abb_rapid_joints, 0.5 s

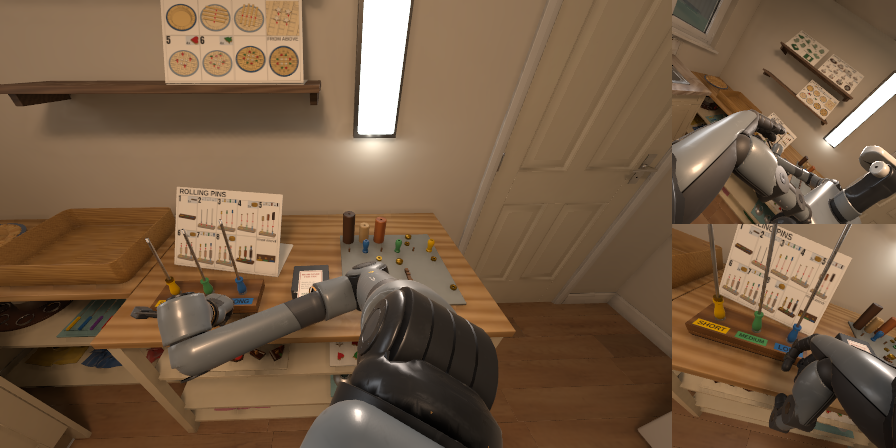R joints 23 51 -45 119 16 -102 130, 539 -247 110, 25 15 -96, 32 -95 -6, 20, tips 17 21 108, 26 71 109, 6 44 75, -13 40 66. L joints 16 60 68 114 -38 102 -105, 170 295 632, -27 -93 -24, -96 28 -1, 96, tips 17 13 122, 29 -106 123, 6 -107 125, -18 -107 121. Torso joints 668. Base. Head -62 34. Camera 92 -77 662, 39 -73 -56, -88 -47 0
T_ROB_R: MoveAbsJ [22.9,51.4,-44.9,119.5,16.0,-101.8,129.5], vmax, fine, tool0;
T_ROB_R: g_MoveTo 19.5;
T_ROB_R: Set_thumb [17.1,21.4,107.9];
T_ROB_R: Set_index [26.2,71.0,109.4];
T_ROB_R: Set_middle [5.6,43.9,74.6];
T_ROB_R: Set_ring [-13.1,40.1,66.4];
T_ROB_L: MoveAbsJ [16.3,59.5,67.9,114.1,-38.5,102.1,-104.8], vmax, fine, tool0;
T_ROB_L: g_MoveTo 96.0;
T_ROB_L: Set_thumb [16.9,12.7,121.9];
T_ROB_L: Set_index [29.1,-106.0,123.5];
T_ROB_L: Set_middle [5.6,-106.9,124.6];
T_ROB_L: Set_ring [-18.0,-107.0,121.0];
Set_torso [668.3];
Set_base [0.0,0.0,0.0];
Set_head [-62.0,34.0];

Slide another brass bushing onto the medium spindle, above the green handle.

T_ROB_R: MoveAbsJ [9.4,62.3,-30.6,125.5,21.1,-102.4,134.4], vmax, fine, tool0;
T_ROB_R: g_MoveTo 19.7;
T_ROB_R: Set_thumb [17.2,21.5,107.9];
T_ROB_R: Set_index [26.3,71.0,109.4];
T_ROB_R: Set_middle [5.6,43.6,74.1];
T_ROB_R: Set_ring [-13.3,40.5,66.1];
T_ROB_L: MoveAbsJ [16.2,59.4,67.9,114.2,-38.5,102.1,-104.8], vmax, fine, tool0;
T_ROB_L: Set_thumb [16.8,12.6,122.0];
Set_base [0.0,-0.1,0.0];
Set_head [-61.9,34.0];
